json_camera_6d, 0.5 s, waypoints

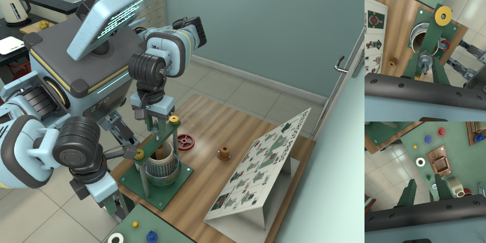R -179 188 590, 3 73 69, 67 49 -55, 42. L -78 21 751, 3 72 70, -90 -28 33, 31. Base. Camera 1578, -3 -72 -69
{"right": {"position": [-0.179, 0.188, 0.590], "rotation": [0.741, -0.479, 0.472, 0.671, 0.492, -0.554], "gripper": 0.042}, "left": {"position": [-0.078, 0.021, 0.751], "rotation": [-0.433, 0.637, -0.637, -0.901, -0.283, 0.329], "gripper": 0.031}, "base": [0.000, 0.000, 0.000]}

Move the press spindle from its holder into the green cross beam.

{"right": {"position": [-0.179, 0.188, 0.590], "rotation": [0.740, -0.482, 0.469, 0.671, 0.495, -0.552], "gripper": 0.042}, "left": {"position": [-0.078, 0.021, 0.752], "rotation": [-0.998, 0.065, -0.023, -0.062, -0.691, 0.720], "gripper": 0.000}, "base": [0.000, 0.000, 0.000]}
